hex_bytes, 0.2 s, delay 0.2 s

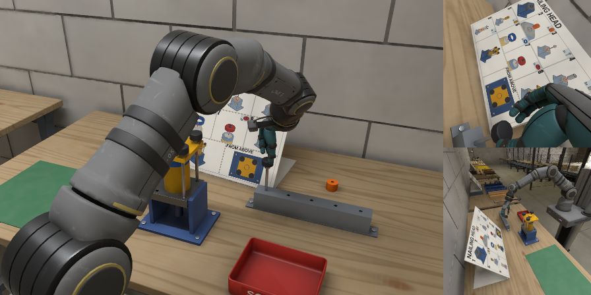R 109 454 820, 1 100 2, -17 -1 99, 33, tips 13 16 105, 19 62 106, 5 62 106. Base. Camera 605, 0 47 88, 100 0 0

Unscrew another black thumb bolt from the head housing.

8008008008008008008DD800800800800800800800800800800800800
